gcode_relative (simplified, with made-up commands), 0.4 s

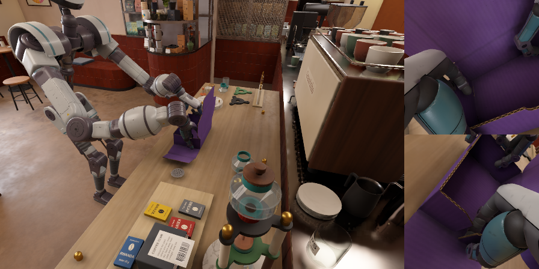R 846 -174 23, 21 -12 -97, 5 99 -11, 26, tips 17 52 151, 29 68 151, 1 128 150. L 785 41 53, 4 5 -100, -99 -13 -5, 52, tips 21 -7 153, 23 -104 155, 9 -55 90. Base. Camera 1145 -990 693, -23 79 -57, 96 29 1

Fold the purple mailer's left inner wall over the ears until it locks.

T1 G91 G1 X0.0 Y0.0 Z0.0 A0.0 B0.0 C0.0 S10.7
T2 G91 G1 X-0.2 Y0.4 Z13.3 A0.1 B-0.3 C0.2 S48.5
